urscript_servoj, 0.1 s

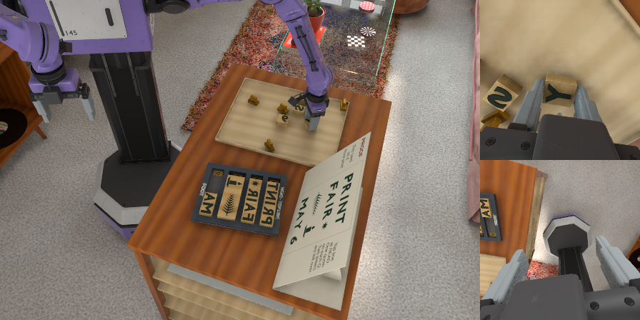R joints 133 10 60 83 107 96 -152, 490 -1 412, 0 0 -100, 0 -100 0, 94. L joints 146 71 -46 79 -9 -33 43, 210 692 31, 0 0 -100, 99 11 0, 43. Torso joints 794. Base. Camera 1226 340 1156, -61 6 -79, 8 100 1
servoj([2.3298, 0.1677, 1.0485, 1.4426, 1.8647, 1.6724, -2.6508]) # right
rq_move(0) # right
servoj([2.5532, 1.2315, -0.8082, 1.3800, -0.1544, -0.5714, 0.7591]) # left
rq_move(137) # left
set_torso([0.794])
set_base([0.000, 0.000, 0.0000])

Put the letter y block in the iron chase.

servoj([2.3294, 0.1670, 1.0483, 1.4417, 1.8647, 1.6728, -2.6513]) # right
servoj([2.5503, 1.2319, -0.8062, 1.3807, -0.1570, -0.5657, 0.7588]) # left
rq_move(176) # left
set_base([0.000, 0.000, 0.0002])
